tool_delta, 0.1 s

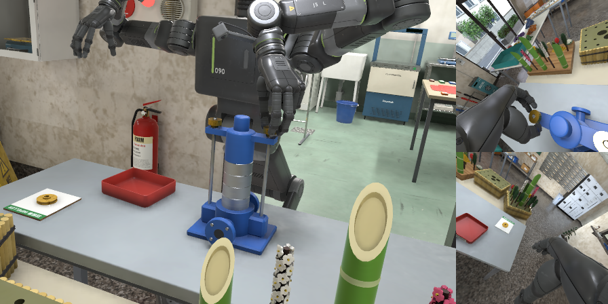R -376 132 1250, 0 100 0, -50 0 -86, 96, tips 15 -12 123, 21 106 124, 4 106 125, -13 107 122, -28 104 102. L 99 199 783, 0 100 0, -37 0 93, 31, tips 15 -24 124, 24 -69 125, 6 -69 126, -10 -40 60, -22 -41 54. Base. Camera 455, 2 31 95, 100 -7 0

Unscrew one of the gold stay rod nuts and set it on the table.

R500500500 L499499499500500560499t500501500i500500500m501500500r500500503l501501504 B500500500
